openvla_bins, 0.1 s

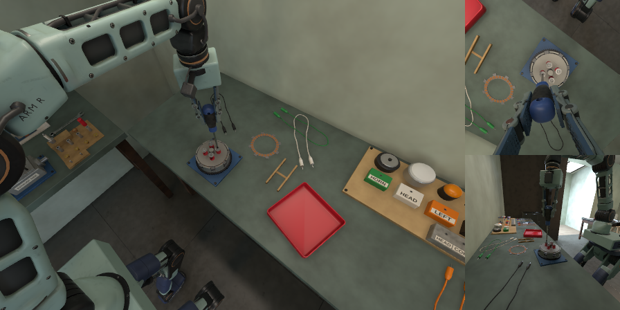R -66 -112 596, 8 51 86, -98 18 -2, 31. Base. Camera 689, -9 -53 -84

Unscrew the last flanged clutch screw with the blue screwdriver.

128 128 128 124 109 99 2 128 128 128
